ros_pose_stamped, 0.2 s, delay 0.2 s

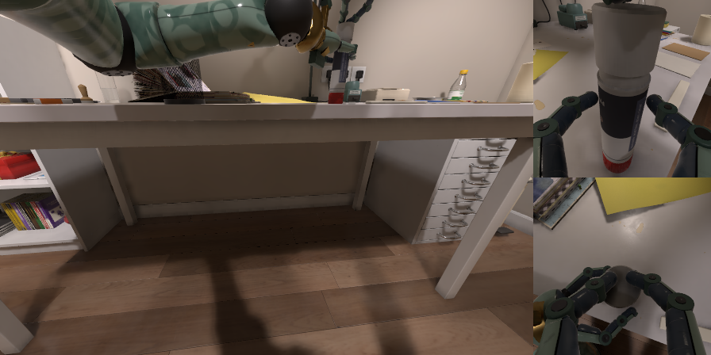R 556 211 901, 28 66 -70, 91 -40 -2, 6, tips 0 -9 96, 0 8 96. L 550 211 837, 98 -12 -15, -12 -99 0, 34, tips 0 23 97, 0 -22 97. Head 39 23. Camera 118 59 755, 72 58 -39, 63 -78 0
right_pose: {position: {x: 0.5556, y: 0.2114, z: 0.9010}, orientation: {x: -0.775, y: -0.500, z: -0.320, w: 0.219}}
right_gripper: {position: 0.0056}
right_thumb: {thumb_x: 0.0000, thumb_y: -0.0088, thumb_z: 0.0961}
right_index: {index_x: 0.0000, index_y: 0.0076, index_z: 0.0962}
left_pose: {position: {x: 0.5502, y: 0.2112, z: 0.8367}, orientation: {x: 0.758, y: -0.047, z: 0.649, w: 0.040}}
left_gripper: {position: 0.0336}
left_thumb: {thumb_x: 0.0000, thumb_y: 0.0226, thumb_z: 0.0966}
left_index: {index_x: 0.0000, index_y: -0.0219, index_z: 0.0967}
head: {pan: 0.676, tilt: 0.400}

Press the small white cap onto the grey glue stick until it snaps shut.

right_pose: {position: {x: 0.5544, y: 0.2092, z: 0.9101}, orientation: {x: -0.777, y: -0.499, z: -0.316, w: 0.218}}
right_gripper: {position: 0.0068}
right_thumb: {thumb_x: 0.0000, thumb_y: -0.0088, thumb_z: 0.0963}
right_index: {index_x: 0.0000, index_y: 0.0080, index_z: 0.0968}
left_pose: {position: {x: 0.5508, y: 0.2116, z: 0.8356}, orientation: {x: 0.759, y: -0.047, z: 0.649, w: 0.041}}
left_thumb: {thumb_x: 0.0000, thumb_y: 0.0229, thumb_z: 0.0967}
left_index: {index_x: 0.0000, index_y: -0.0228, index_z: 0.0967}
